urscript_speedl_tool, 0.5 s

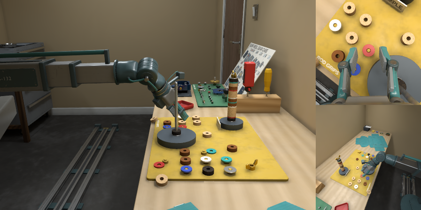R 72 351 980, 49 80 35, 59 0 -81, 43. Base. Camera 424, -1 30 95, 100 3 0

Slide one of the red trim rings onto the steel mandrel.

speedl(in_tool([-0.016, 0.000, 0.062, 0.00, 0.00, 0.00]), a=5)
rq_move(142)
set_base([0.000, 0.000, 0.000])
